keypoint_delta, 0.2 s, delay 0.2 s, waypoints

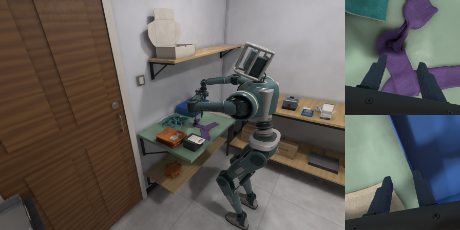R 274 675 1675, -4 100 4, -65 -6 76, 34. L 194 713 1409, 1 99 17, 97 -5 24, 50. Base. Camera 806, -3 43 90, 100 7 0

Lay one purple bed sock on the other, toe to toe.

R501487472490501492511501506 L512468477478505500515500433 B499500500
